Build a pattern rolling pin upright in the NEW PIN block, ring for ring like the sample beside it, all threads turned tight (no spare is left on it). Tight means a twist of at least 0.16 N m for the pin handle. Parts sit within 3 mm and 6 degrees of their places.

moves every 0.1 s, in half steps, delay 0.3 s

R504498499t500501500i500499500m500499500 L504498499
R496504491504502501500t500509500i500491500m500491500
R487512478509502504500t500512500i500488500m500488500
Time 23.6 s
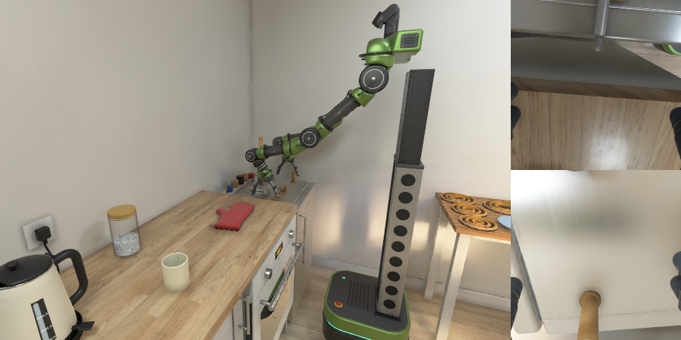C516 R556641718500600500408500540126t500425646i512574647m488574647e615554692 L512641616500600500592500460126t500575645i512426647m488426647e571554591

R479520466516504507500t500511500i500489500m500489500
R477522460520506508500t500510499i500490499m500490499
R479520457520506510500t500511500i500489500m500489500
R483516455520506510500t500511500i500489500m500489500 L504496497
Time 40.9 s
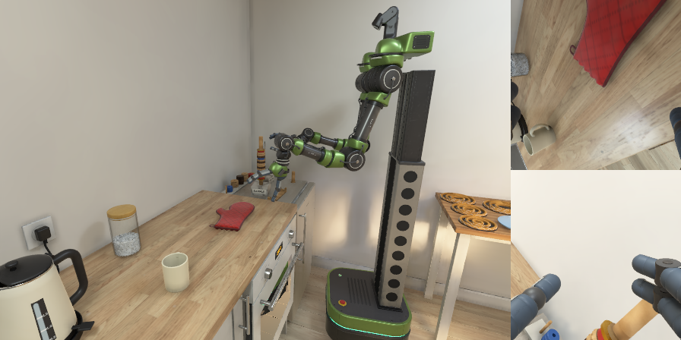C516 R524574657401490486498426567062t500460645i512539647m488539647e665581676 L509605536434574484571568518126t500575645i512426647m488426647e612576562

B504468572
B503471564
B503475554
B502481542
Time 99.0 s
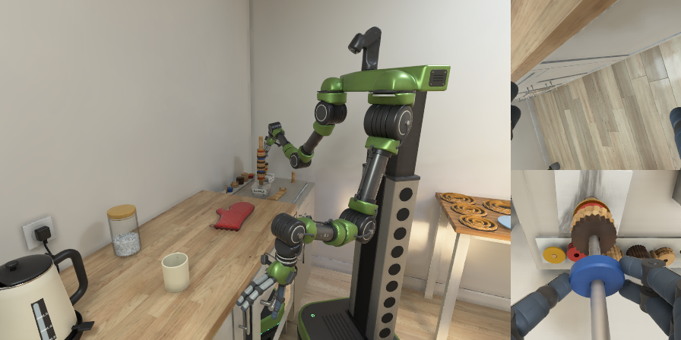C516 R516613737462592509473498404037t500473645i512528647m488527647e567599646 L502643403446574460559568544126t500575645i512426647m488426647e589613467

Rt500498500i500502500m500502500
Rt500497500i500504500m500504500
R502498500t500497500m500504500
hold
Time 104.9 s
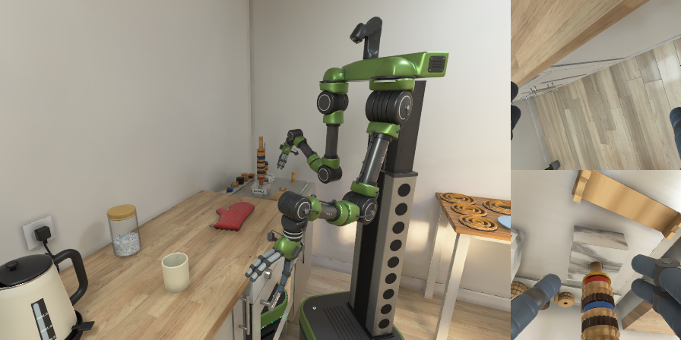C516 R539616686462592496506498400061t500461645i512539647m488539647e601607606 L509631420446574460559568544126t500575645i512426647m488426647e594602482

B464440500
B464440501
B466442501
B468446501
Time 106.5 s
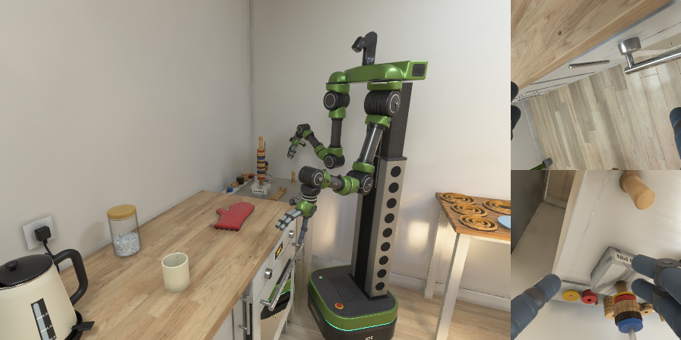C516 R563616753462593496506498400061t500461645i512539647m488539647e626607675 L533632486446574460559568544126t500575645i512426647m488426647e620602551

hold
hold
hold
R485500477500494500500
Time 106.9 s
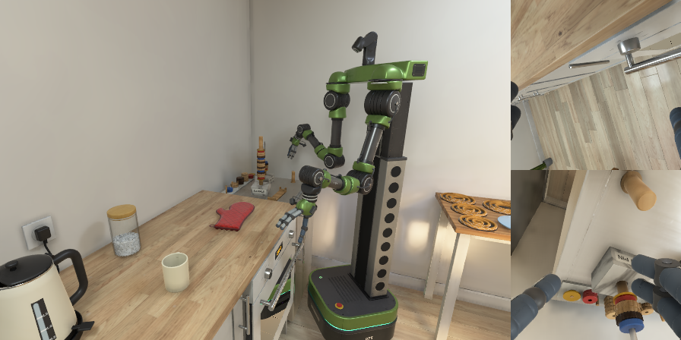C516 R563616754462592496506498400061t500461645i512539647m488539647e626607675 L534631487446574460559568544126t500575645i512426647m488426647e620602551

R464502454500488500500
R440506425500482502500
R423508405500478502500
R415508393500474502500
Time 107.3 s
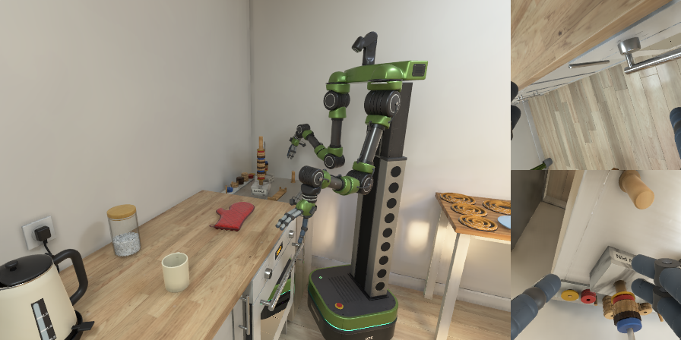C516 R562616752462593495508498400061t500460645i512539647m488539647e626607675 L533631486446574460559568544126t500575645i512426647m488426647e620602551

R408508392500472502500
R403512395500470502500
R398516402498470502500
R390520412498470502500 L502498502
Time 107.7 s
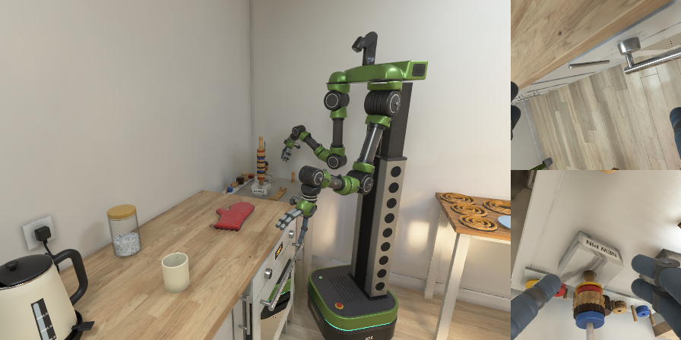C516 R549618736463592491521499402061t500460645i512539647m488539647e630607673 L533631486446574460559568544126t500575645i512426647m488426647e620602551

R384524422498470502500
R378532433498470502500
R372536445498470502500
R369540459498472502500
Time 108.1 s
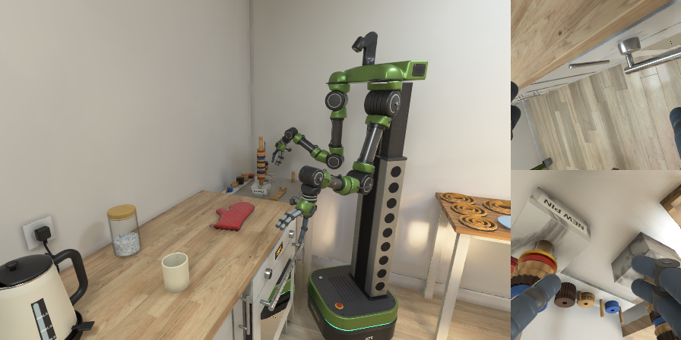C516 R534620722464592486535499406061t500460645i512539647m488539647e628607677 L533631486446574460559568544126t500575645i512426647m488426647e620602551

R365542470500472502500
R366546483501472504500
R365548489501472504500
R365550497498474502500
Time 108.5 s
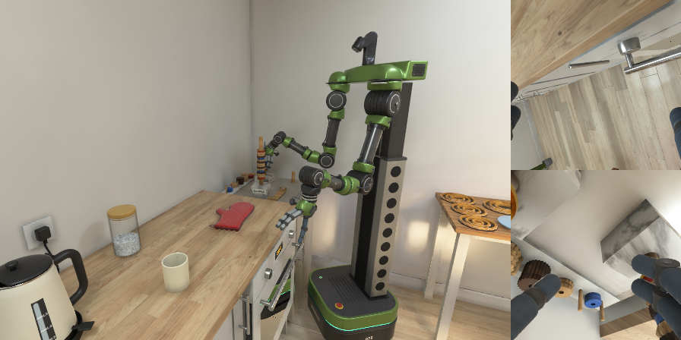C516 R513626711467592479551499414061t500460645i512539647m488539647e616607681 L533631486446574460559568544126t500575645i512426647m488426647e620602551

R364550501498474502500
R366550503498474502500
R370548504501476504500
R390540502501480504500
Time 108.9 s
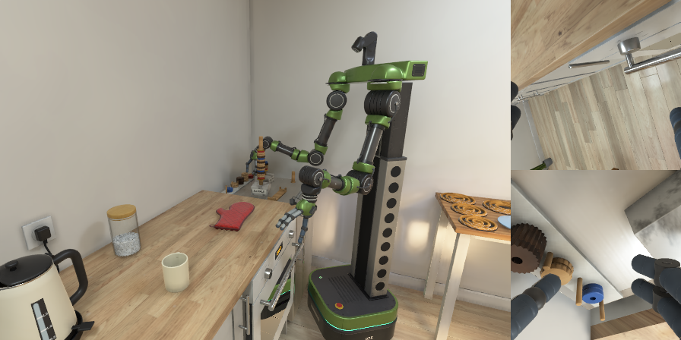C516 R487635708471592474565499424061t500460645i512539647m488539647e599604686 L533631487446574460559568544126t500575645i512426647m488426647e620602551

R417528503501484504500
R451516502
hold
hold
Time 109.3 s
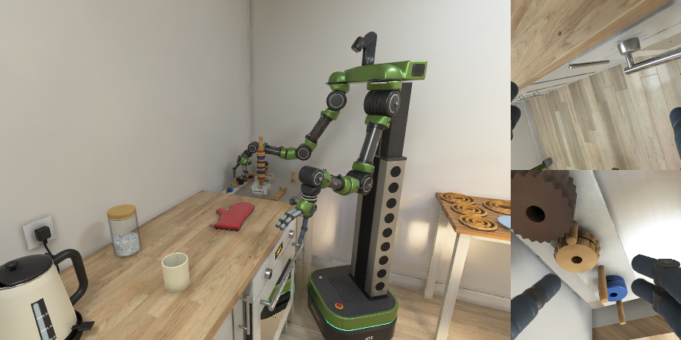C516 R466644707474592470575500434061t500460645i512539647m488539647e580595690 L533631487446574460559568544126t500575645i512426647m488426647e620602551

hold
R502496502500500500500
R500498502
hold
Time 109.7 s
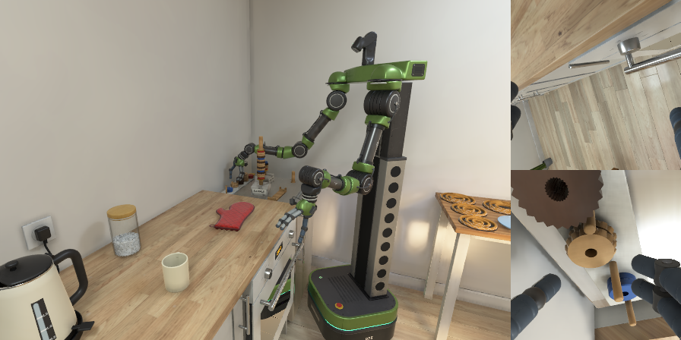C516 R462645707474591469577500436061t500460645i512539647m488539647e574592692 L534631487446574460559568544126t500575645i512426647m488426647e620602551

hold
hold
hold
hold
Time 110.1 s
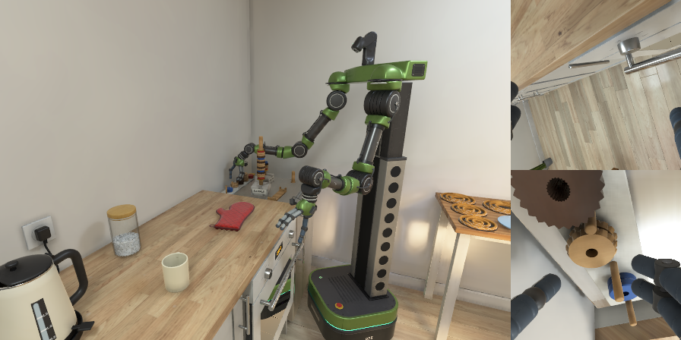C516 R462645708474591469577500436061t500460645i512539647m488539647e574591692 L533631487446574460559568544126t500575645i512426647m488426647e620602551

hold
R502496500
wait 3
R498522500
R496546501
R496560501
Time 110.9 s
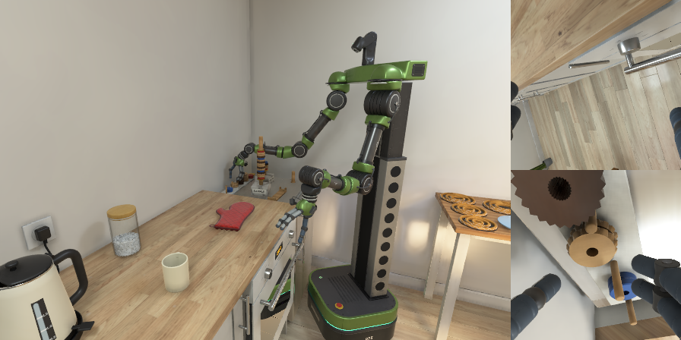C516 R462645708474591469577500436061t500460645i512539647m488539647e574591692 L533631487446574460559568544126t500575645i512426647m488426647e620602551

R498556500
R500536500
hold
hold
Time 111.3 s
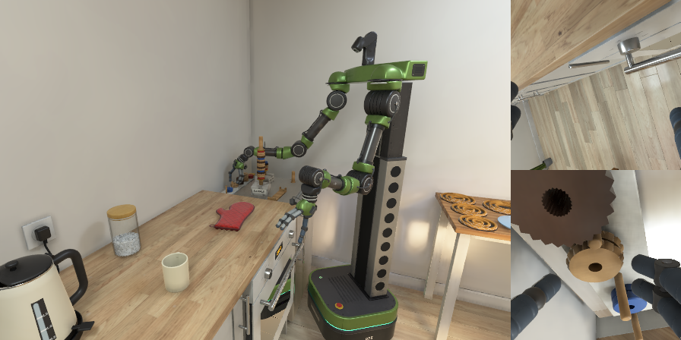C516 R461652708474591469577500436061t500460645i512539647m488539647e572590692 L533631487446574460559568544126t500575645i512426647m488426647e620602551

Rt500504500i500496500m500496500
Rt500512500i500488500m500488500
R502500500i500488500m500488500
Rt500501500i500499500m500499500
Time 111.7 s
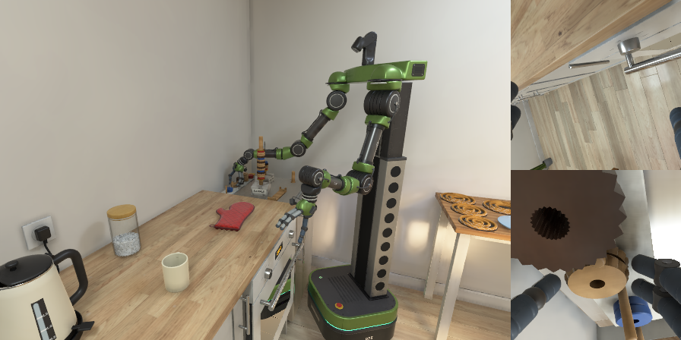C516 R461655708474591469577500436061t500461645i512539647m488539647e571590692 L533631487446574460559568544126t500575645i512426647m488426647e620602551

Rt500502499i500498499m500499499
Rt500507498i500496498m500496498
Rt500510498i500493498m500493498
hold
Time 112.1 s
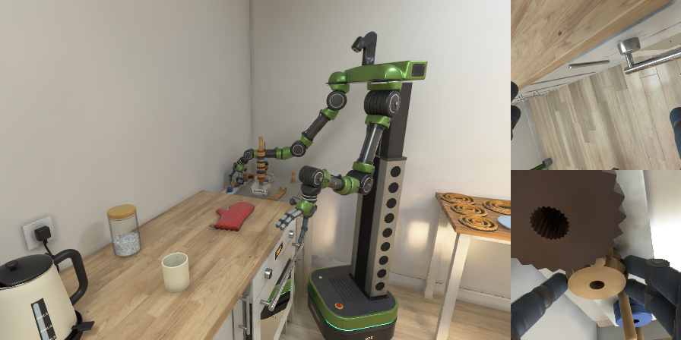C516 R461655708474591469577500436048t500467646i512532647m488532647e571590692 L533631487446574460559568544126t500575645i512426647m488426647e620602551

Rt500509498i500493499m500492499
hold
R502494500
R502472500i500493499
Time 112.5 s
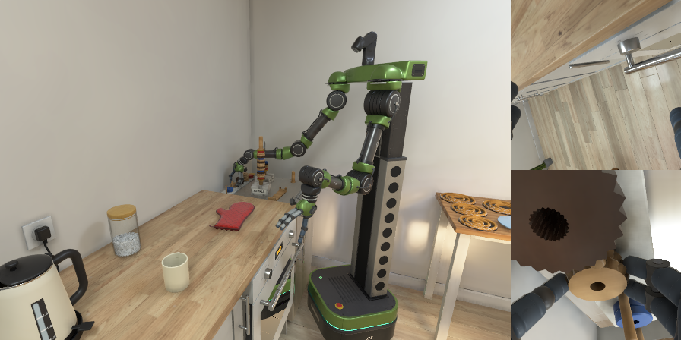C516 R461656708474591469577500436045t500469645i512531646m488531646e571590692 L533631487446574460559568544126t500575645i512426647m488426647e620602551

R504442501
R511408506
R521386514500502500500
R540380526500504500500
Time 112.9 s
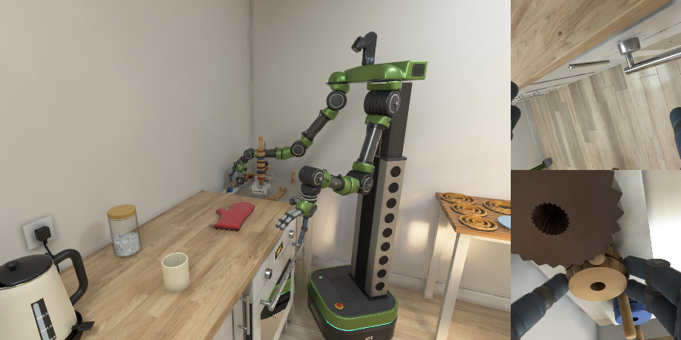C516 R460654708474591469577500436044t500469645i512531646m488531646e571590692 L533631487446574460559568544126t500575645i512426647m488426647e620602551

R555380540500506500500
R567386548500506500500
R570386551500508498500
R572388551500508498500
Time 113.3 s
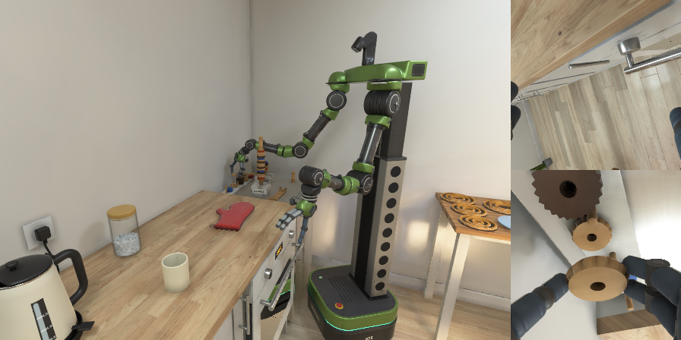C516 R464636710473591470576501435044t500469645i512531646m488531646e575592692 L533631487446574460559568544126t500575645i512426647m488426647e620602551

R571388549500508498500
R573388548500508498500
R575388548500508498500
R579390545502508498500
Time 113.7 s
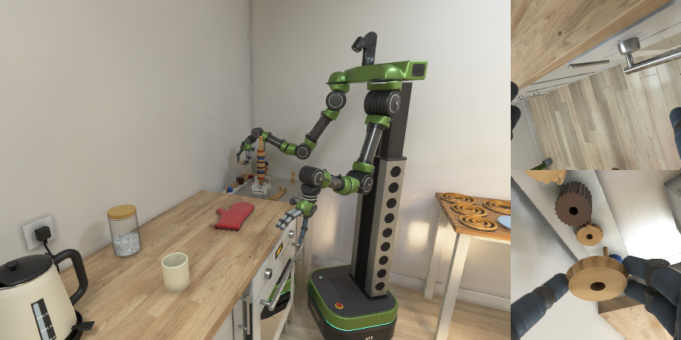C516 R476617719472592471573501432044t500469645i512531646m488531646e580595694 L534631487446574460559568544126t500575645i512426647m488426647e620602551

R581392545502508498500
R586394542502508498500
R590398541500510498500
R598408541500510498500
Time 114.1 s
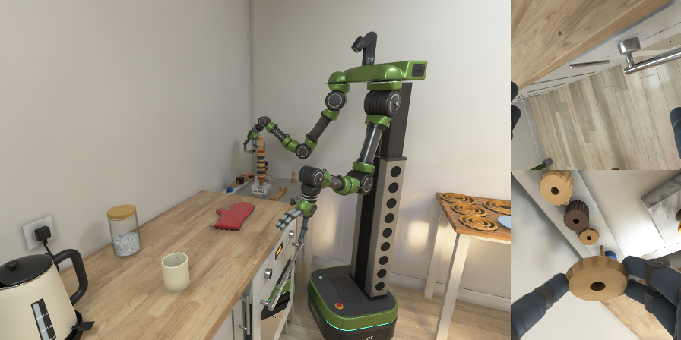C516 R488598727471592473570501428044t500469645i512531646m488531646e582595698 L533631487446574460559568544126t500575645i512426647m488426647e620602551

R604422540500510498500
R595448534500508498500
R579474525500506498500
R548492515
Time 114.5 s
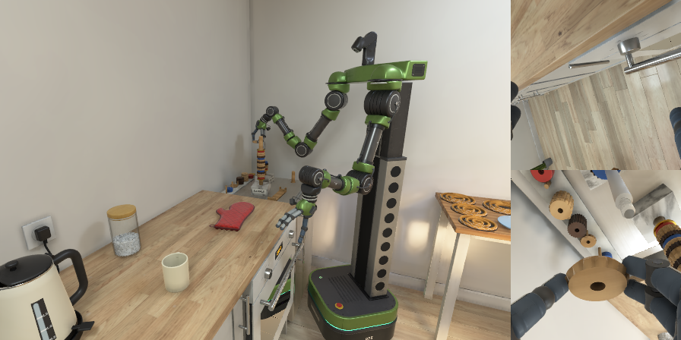C516 R503582733470592475565500424044t500469645i512531646m488531646e582594703 L533631487446574460559568544126t500575645i512426647m488426647e620602551

R524498507
hold
hold
hold
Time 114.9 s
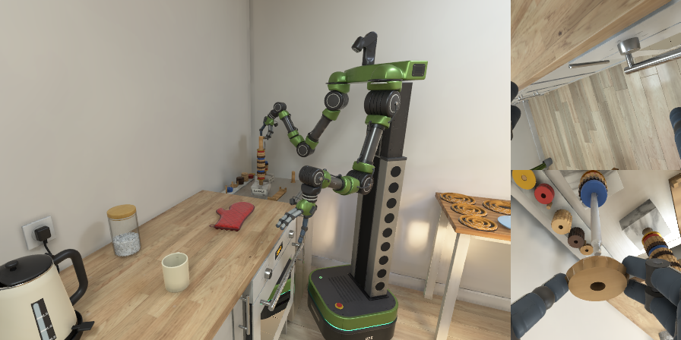C516 R515578737470592476563500422044t500469645i512531646m488531646e585594706 L534631487446574460559568544126t500575645i512426647m488426647e620602551

hold
R506516501
R508532500498500502500
R508542500
R506540501
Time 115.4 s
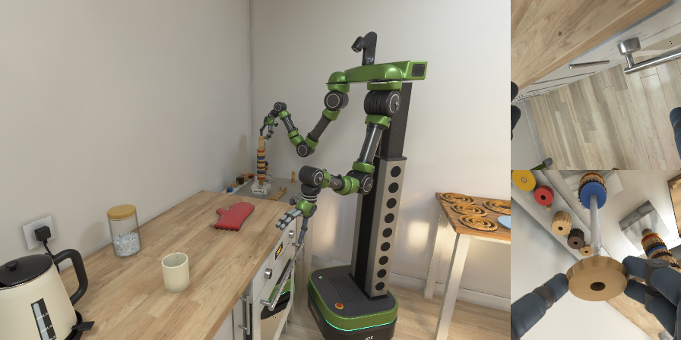C516 R515578738470592476563500422044t500469645i512531646m488531646e585594707 L533631487446574460559568544126t500575645i512426647m488426647e620602551

R502536502
R502536500
R502550500
R502568500
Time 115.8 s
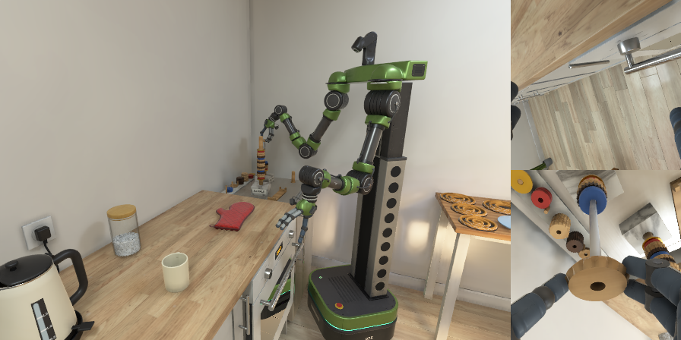C516 R516583738470592475563500422044t500469645i512531646m488531646e590597704 L533631487446574460559568544126t500575645i512426647m488426647e620602551

R502596500
R502616500
R504626499
R504620499
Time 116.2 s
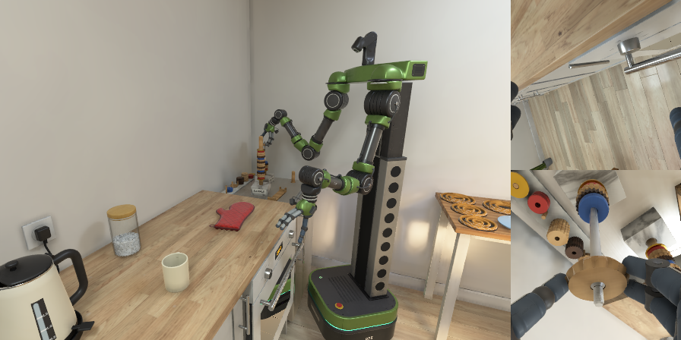C516 R516592738470592475563500422044t500469645i512531646m488531646e594599701 L533631487446574460559568544126t500575645i512426647m488426647e620602551

R504594499
R502566500t500506499i500495499m500494499
R502536500t500502500i500498500m500498500
Rt500499500i500501500m500501500
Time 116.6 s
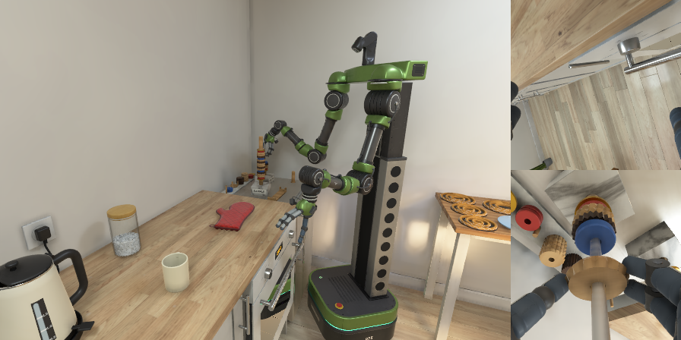C516 R516611738470592475563499422044t500469645i512531646m488531646e603604694 L533631487446574460559568544126t500575645i512426647m488426647e620602551

R502504502t500498500i500502500m500502500
Rt500497500i500504500m500503500
Rt500497500m500503500
R502498500
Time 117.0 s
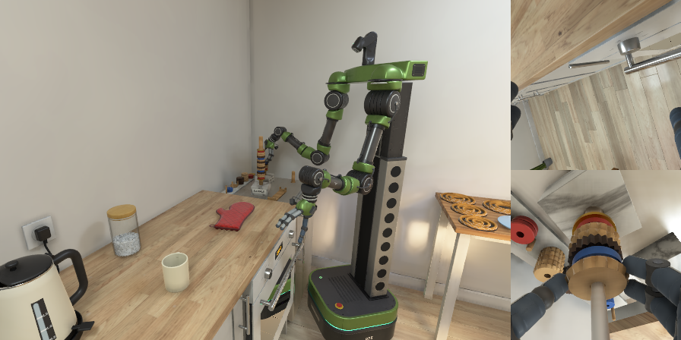C516 R516620738470592475563500422046t500468645i512531646m488532647e607605691 L533631487446574460559568544126t500575645i512426647m488426647e620602551

Rt500498500m500502500
Rt500498500i500501500
hold
Ri500501500
hold
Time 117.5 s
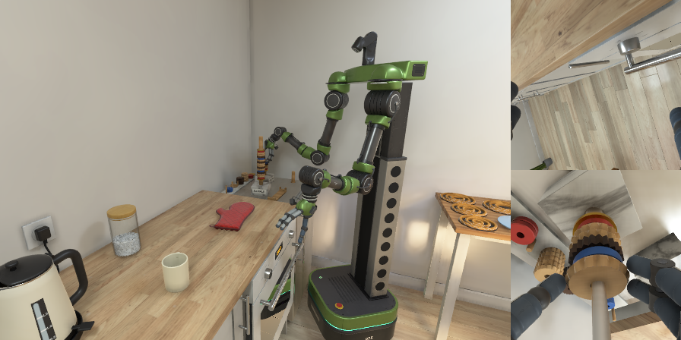C516 R516620738469592475563500422052t500465645i512535646m488535647e607605691 L533631487446574460559568544126t500575645i512426647m488426647e620602551

hold
R524494518t500496500i500504500m500504500
R540486537i500503500m500503500
R538470568500502500500
R514458589500504500500
R470452594500506500500
R429456580500508500500
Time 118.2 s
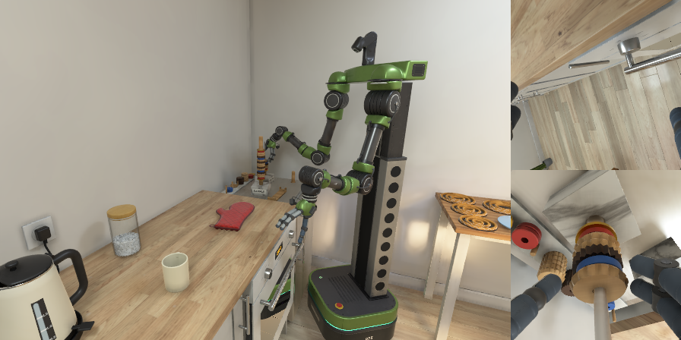C516 R518620740469592475563500422059t500461645i512538646m488538646e608605692 L533631487446574460559568544126t500575645i512426647m488426647e620602551

R394466542500508500500
R376480505500508502500
R373492469500508502500
R380504443500508502500
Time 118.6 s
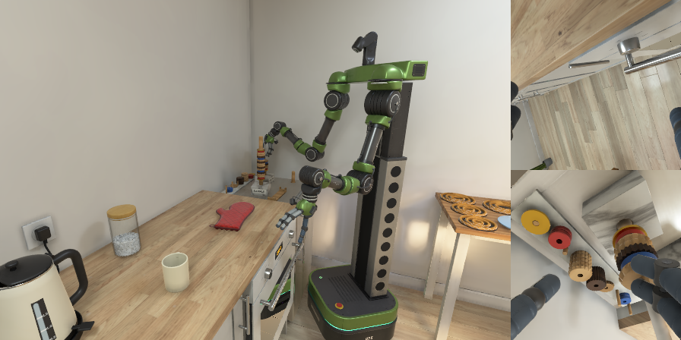C516 R514612756469592476560499420061t500460645i512538646m488538646e600601702 L534631487446574460559568544126t500575645i512426647m488426647e620602551

R388512423500508502500
R398522411502508502500
R409534404502508502500
R420548400500508502500
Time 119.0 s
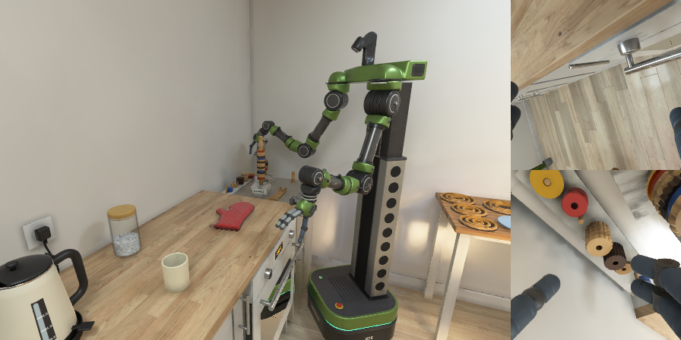C516 R492611751467592477556499417061t500460645i512538646m488538646e587595705 L533631487446574460559568544126t500575645i512426647m488426647e620602551

R436568405500508502500
R450586414500508502500
R466606435500508502500
R481616457
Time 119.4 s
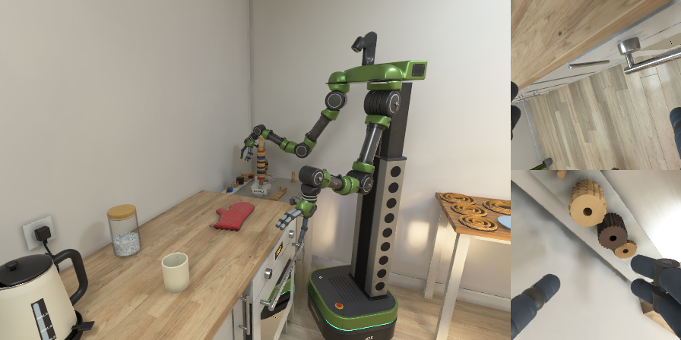C516 R477618736466592479552500415061t500460645i512538646m488538646e580594699 L533631487446574460559568544126t500575645i512426647m488426647e620602551

R493606477498506502500
R500584490
R502550498
hold
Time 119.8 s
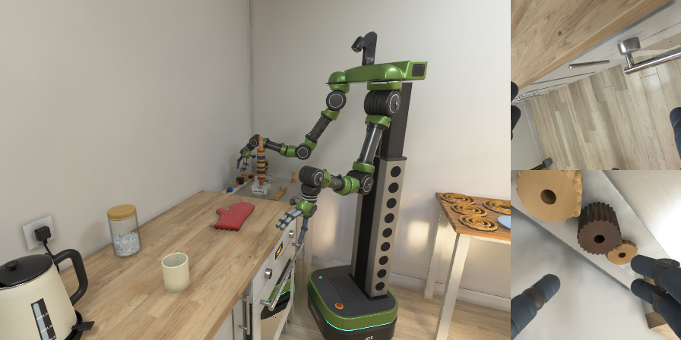C516 R470635725465592481549500413061t500460645i512538646m488538646e580595694 L533631487446574460559568544126t500575645i512426647m488426647e620602551

R502504500
hold
hold
R502510500
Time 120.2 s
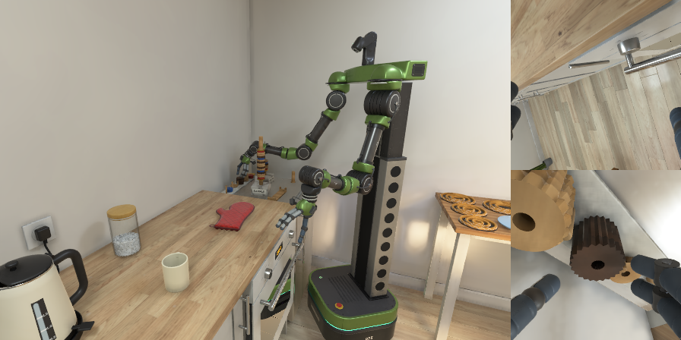C516 R470644724464591480548500412061t500460645i512538646m488538646e581596693 L533631487446574460559568544126t500575645i512426647m488426647e620602551

R502522498t500504500i500496500m500496500
R502530498t500512500i500488500m500488500
R502528498
R502518500i500493500m500494500
Rt500502500i500499500
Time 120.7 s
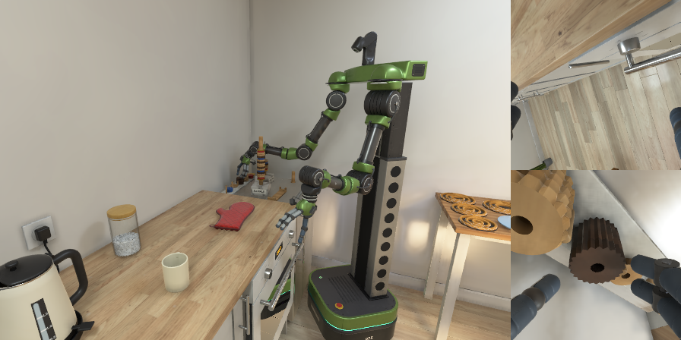C516 R470645724464591481548500412061t500460645i512538646m488538646e581596693 L533631487446574460559568544126t500575645i512426647m488426647e620602551

Rt500506499i500496499m500497499
R502498502t500508498i500493498m500494498
R502476500
R502450502t500509498i500491498m500492498
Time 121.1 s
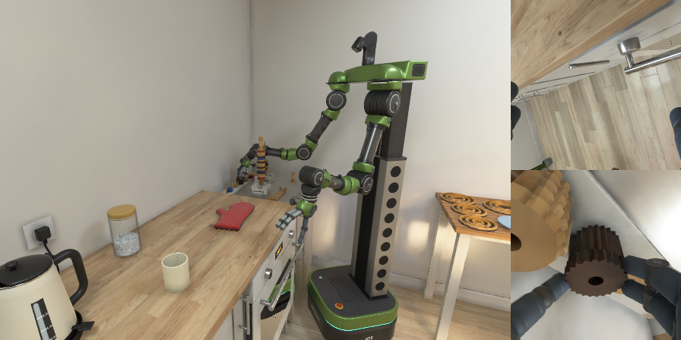C516 R470649724464591480548500412045t500468645i512531647m488530647e581596693 L534631486446574460559568544126t500575645i512426647m488426647e620602551

R505414503502500500500m500493499
R507390507i500491499
R516376517m500494499
R522374526
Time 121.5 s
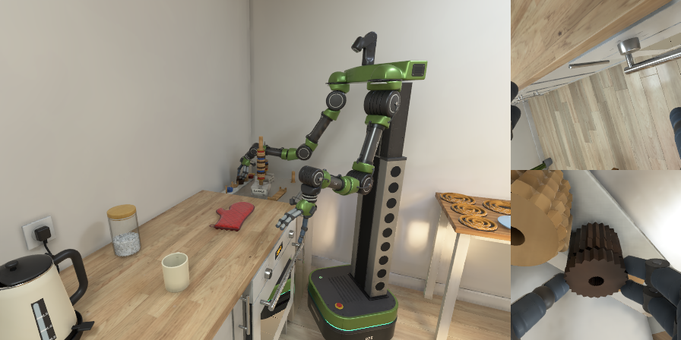C516 R470646724464591481548500412043t500469645i512530646m488529646e581596692 L533631487446574460559568544126t500575645i512426647m488426647e620602551

R532376534500500498500
R537378539
R545380538
R550380535500498498500
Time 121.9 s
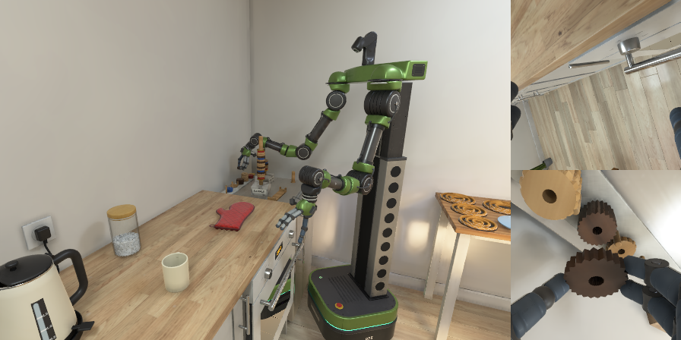C516 R472627726464591482547501412043t500469645i512530647m488528646e581595694 L533631487446574460559568544126t500575645i512426647m488426647e620602551

R559382529
R566386523502500498500
R573390516
R582396510
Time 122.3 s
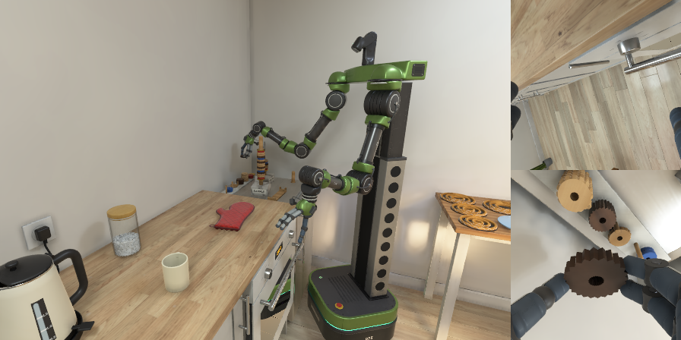C516 R479607732465592481547501412043t500469645i512530647m488528646e579594697 L533631487446574460559568544126t500575645i512426647m488426647e620602551

R591404506
R601416504
R609440504500498498500
R609468504
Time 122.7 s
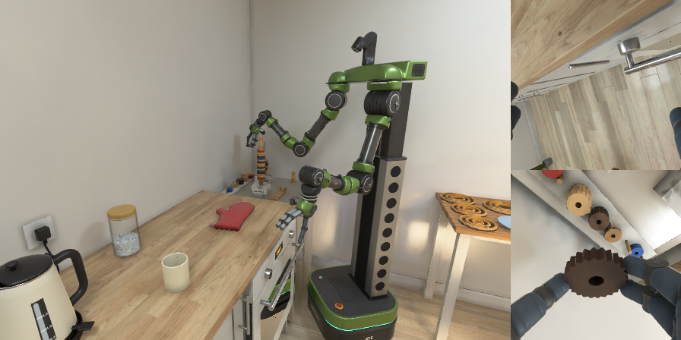C516 R490589736465592482547501412043t500470645i512530647m488528646e578592701 L533631487446574460559568544126t500575645i512426647m488426647e620602551

R591500504
R566520505500500498500
R537522503
hold
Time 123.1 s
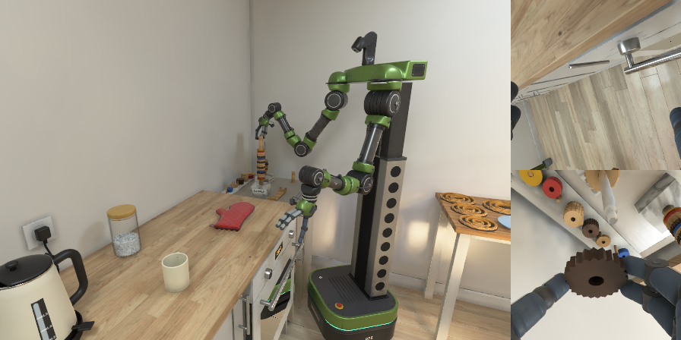C516 R507577737465592482548501412043t500470645i512530647m488528646e582593704 L533631487446574460559568544126t500575645i512426647m488426647e620602551

R506504501
hold
hold
hold
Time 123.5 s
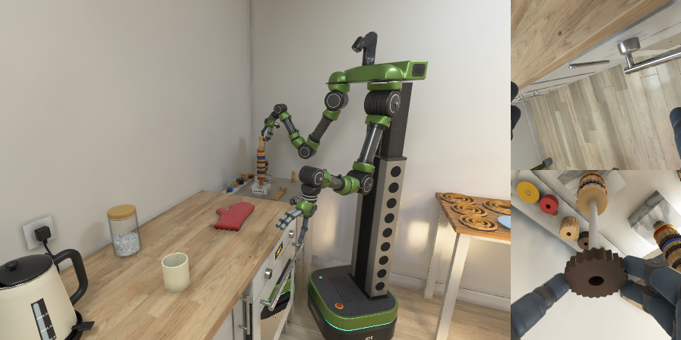C516 R515580737466592482548501412043t500469645i512530647m488528646e588596703 L534631487446574460559568544126t500575645i512426647m488426647e620602551

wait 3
R502500500
hold
hold
R502510498
R500520498500500498500
